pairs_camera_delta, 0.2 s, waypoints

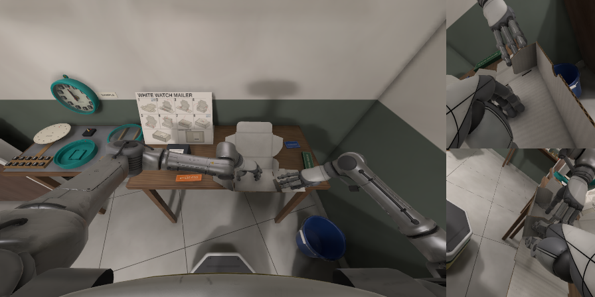R 370 191 703, 0 66 75, -100 -7 6, 37, tips 30 104 101, 29 154 105, 5 161 116, -20 156 105. L 123 151 745, 1 65 76, -99 12 -8, 69, tips 12 -9 133, 25 -94 135, 6 -94 135, -11 -94 131. Base. Head 0 49. Camera 1478, 0 -66 -75

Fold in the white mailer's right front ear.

R: position x=-26 y=-7 z=+12 rotation rx=-0.1 ry=-2.0 rz=-2.2 grip=+2 thumb thumb_x=+0 thumb_y=+1 thumb_z=-1 index index_x=+1 index_y=+0 index_z=+0 middle middle_x=+0 middle_y=+5 middle_z=-7 ring ring_x=+1 ring_y=+1 ring_z=+0 | L: position x=-1 y=+6 z=+6 rotation rx=-0.3 ry=+0.2 rz=-0.5 grip=-15 thumb thumb_x=+2 thumb_y=-12 thumb_z=+1 index index_x=+0 index_y=+0 index_z=+0 middle middle_x=-1 middle_y=+3 middle_z=+0 ring ring_x=+0 ring_y=+0 ring_z=+0 | base forward=+0 left=+0 turn_left=+0.0
